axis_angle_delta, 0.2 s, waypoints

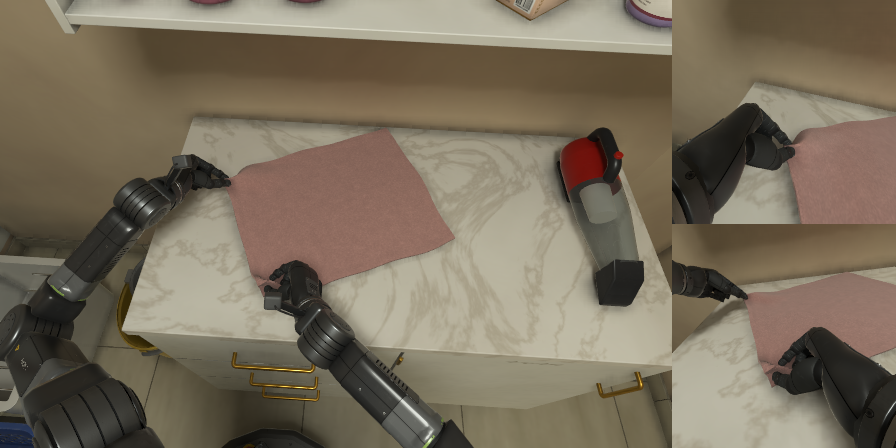R 360 322 874, -36 60 -71, 85 53 2, 3, tips 17 34 125, 16 61 126, 6 43 74, -10 40 65, -22 39 60. L 423 582 909, 66 -21 -72, -30 -95 0, 0, tips 17 -36 125, 17 -51 125, 6 -45 63, -10 -43 56, -22 -42 51. Camera 239 12 1631, 35 37 -86, 75 -66 2

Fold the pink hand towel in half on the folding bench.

right position: 0.0 0.0 -0.3; rotation: -0.99 0.10 -0.06 0.4; gripper: 0.0; thumb: -0.2 0.6 -0.1; index: 0.1 -0.8 -0.1; middle: 0.0 -0.1 -0.1; ring: 0.0 0.0 0.0; little: 0.0 0.0 -0.1
left position: 0.0 0.0 0.0; thumb: 0.4 -4.1 -2.3; index: 0.8 3.8 -2.5; middle: 0.0 0.0 0.1; ring: 0.0 0.0 0.0; little: 0.1 0.1 0.1
